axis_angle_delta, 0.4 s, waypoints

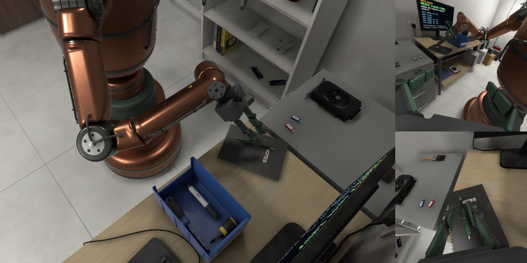R 589 -416 76, 64 -21 -74, -31 -95 0, 34. L 452 92 197, -15 -91 -39, -98 18 -4, 138. Camera 428 -931 857, -4 55 -84, 100 7 0

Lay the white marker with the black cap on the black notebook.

right position: -3.5 -1.3 8.5; rotation: 0.20 -0.34 -0.92 3.9; gripper: 3.4
left position: 0.0 0.0 0.0
